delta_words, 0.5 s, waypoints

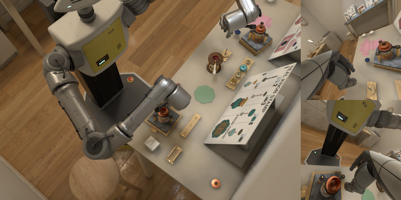R -25 1173 577, 0 100 0, -33 0 94, 25, tips 14 22 134, 17 79 136, 7 47 80, -11 43 71. L 279 1140 907, 0 100 0, -3 0 -100, 18, tips 16 -33 135, 25 -68 135, 7 -68 135, -11 -43 72. Base. Camera 1301, -7 89 44, 100 8 0

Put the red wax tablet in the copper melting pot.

R right 59 down 77 away 136 ccw 13 close 1t501500500i500500500m500500500r500500500 L right 0 close 1t500501500m500500500r500500500 B500500500
